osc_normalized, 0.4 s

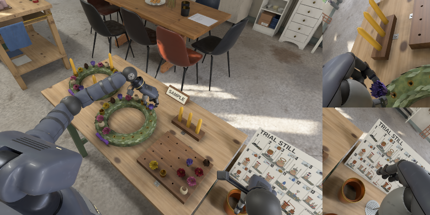R 469 -363 216, 0 0 -100, 100 0 0, 96, tips 15 -12 123, 21 106 124, 4 106 125, -13 107 122, -28 104 102. L 649 219 77, 0 0 -100, -60 80 0, 15, tips 15 -26 124, 15 -67 125, 7 -45 62, -10 -43 56, -22 -42 51. Base. Camera 104 -287 869, 53 42 -73, 65 -76 4

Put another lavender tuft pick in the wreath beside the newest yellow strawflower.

[0.000, 0.000, 0.000, 0.000, 0.000, 0.000, -1.00, 0.000, 0.000, 0.000, 0.000, 0.000, 0.000, 0.000, 0.000, 0.000, 0.000, 0.000, 0.000, 0.000, 0.000, 0.000, 0.000, 0.002, -0.138, 0.000, 0.000, 0.000, 1.00, 0.000, 0.000, 0.000, 0.000, 0.000, 0.000, 0.000, 0.000, 0.000, 0.000, 0.000, 0.000, 0.000, 0.000, 0.000, 0.000, 0.000, 0.000]
